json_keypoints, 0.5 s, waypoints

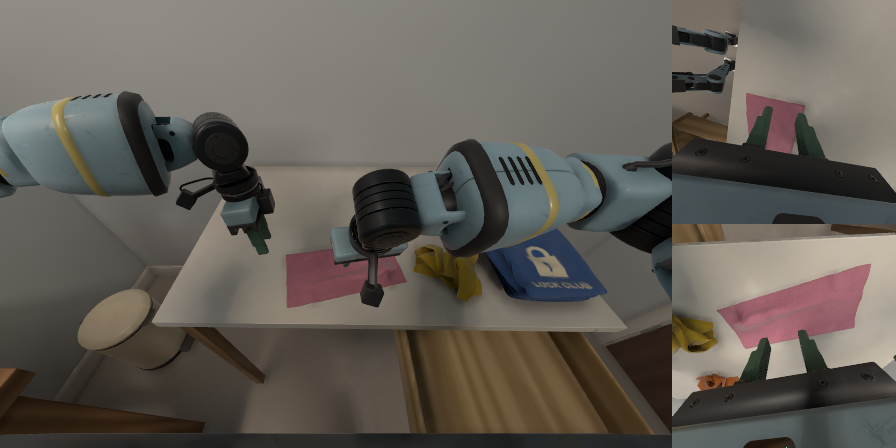R 461 -44 927, 34 6 -94, -17 98 0, 40. L 498 150 938, -8 -10 -99, 99 10 -9, 33. Base. Head 0 46. Camera 201 0 1295, 70 0 -72, 0 -100 0
{"right": {"points": [420.3, -51.0, 1039.9, 466.5, -73.5, 927.4, 456.2, -14.6, 927.2]}, "left": {"points": [507.5, 161.4, 1056.8, 524.0, 152.7, 935.4, 471.8, 147.2, 940.2]}, "base": [0.0, 0.0, 0.000], "head": [0.000, 0.801]}

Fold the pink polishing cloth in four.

{"right": {"points": [419.2, -47.1, 1027.3, 466.4, -69.6, 915.2, 456.0, -10.8, 915.0]}, "left": {"points": [551.6, 142.2, 1054.9, 556.9, 121.3, 933.3, 505.0, 147.7, 940.6]}, "base": [0.1, -0.2, 0.000], "head": [-0.001, 0.801]}
